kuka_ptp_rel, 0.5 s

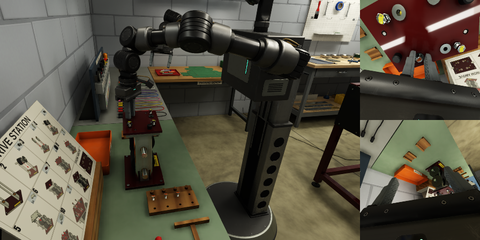R joints 119 70 -99 125 -70 19 95, 455 -333 1123, 25 40 -88, -85 53 0, 100. L joints 107 2 -121 57 -73 30 110, 649 127 1025, 0 0 -100, 57 82 0, 20. Torso joints 765. Camera 667 950 1394, -24 -87 -43, -97 24 4

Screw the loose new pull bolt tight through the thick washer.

R: PTP_REL {A1 0.02, A2 -0.05, A3 0.01, A4 -0.03, A5 -0.02, A6 0.02, A7 0.03}
L: PTP_REL {A1 0.06, A2 0.06, A3 -0.08, A4 0.13, A5 0.11, A6 -0.05, A7 0.46}
L: GRIP(7.8)
